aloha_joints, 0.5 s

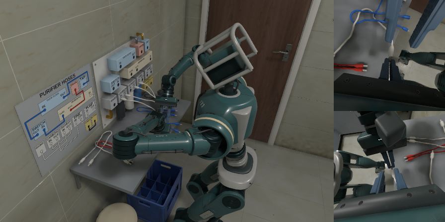R joints 111 44 -109 126 117 -45 -29, 331 -26 999, -10 57 -81, 99 16 -1, 28. L joints 102 39 -111 132 79 -45 15, 329 20 932, 9 -50 -86, -99 -16 -1, 5. Torso joints 376. Base. Camera -62 955 1763, 30 -78 -56, -93 -37 1
[1.773, 0.689, -1.935, 2.308, 1.385, -0.780, 0.262, 0.04, 1.931, 0.762, -1.906, 2.191, 2.049, -0.794, -0.514, 0.25, 0.376, 0.000, 0.000, 0.000]

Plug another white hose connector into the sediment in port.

[1.772, 0.689, -1.935, 2.307, 1.387, -0.778, 0.259, 0.00, 1.897, 0.745, -1.913, 2.174, 2.027, -0.782, -0.534, 0.25, 0.376, 0.000, 0.000, 0.000]
